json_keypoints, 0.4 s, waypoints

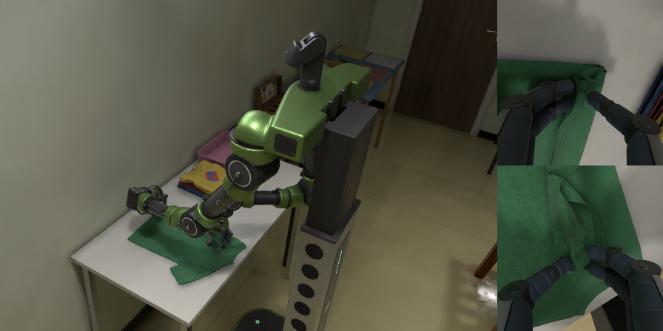R 298 16 34, 0 -20 -98, -42 -89 19, 18, tips 0 -19 145, 12 17 146, -12 17 146. L 618 -19 35, 0 -45 -89, 12 -89 44, 15, tips 0 17 145, 12 -16 146, -12 -15 146. Base. Camera -401 1190 1328, 38 -74 -55, -86 -50 8
{"right": {"points": [298.5, 40.1, 151.5, 306.0, 32.7, 30.4, 289.9, -1.4, 37.6], "thumb": [0.0, -18.5, 145.3], "index": [11.5, 17.4, 146.4], "middle": [-11.5, 16.6, 146.2]}, "left": {"points": [618.1, 34.8, 142.1, 620.3, -34.3, 42.5, 616.1, -3.4, 27.0], "thumb": [0.0, 16.6, 144.9], "index": [11.5, -15.6, 146.1], "middle": [-11.5, -15.3, 146.2]}, "base": [0.0, 0.0, 0.000]}

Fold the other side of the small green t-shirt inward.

{"right": {"points": [298.8, 29.9, 153.8, 307.3, 35.1, 32.3, 290.0, -3.9, 37.0], "thumb": [0.0, -20.8, 145.6], "index": [11.5, 19.6, 146.9], "middle": [-11.5, 19.5, 146.7]}, "left": {"points": [619.5, 13.5, 151.9, 622.1, -39.2, 42.4, 617.5, -2.0, 31.4], "thumb": [0.0, 18.6, 145.4], "index": [11.5, -16.6, 146.5], "middle": [-11.5, -17.9, 146.9]}, "base": [0.0, -0.3, 0.000]}
